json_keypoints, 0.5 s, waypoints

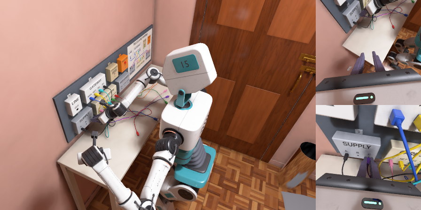R 576 148 125, 76 1 -65, 2 -100 0, 12. L 330 419 234, 38 -45 -81, -77 -64 0, 31. Base. Camera -147 877 1117, 29 -70 -66, -90 -43 6
{"right": {"points": [484.5, 146.2, 202.3, 575.8, 163.5, 124.8, 576.4, 131.6, 124.9]}, "left": {"points": [284.3, 473.1, 330.9, 310.0, 402.7, 233.8, 349.0, 435.3, 233.8]}, "base": [0.0, 0.0, 0.000]}

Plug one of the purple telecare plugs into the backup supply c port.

{"right": {"points": [499.7, 145.7, 202.6, 591.7, 160.0, 125.8, 592.1, 133.7, 125.9]}, "left": {"points": [284.8, 473.1, 330.7, 310.5, 402.7, 233.6, 349.5, 435.3, 233.5]}}
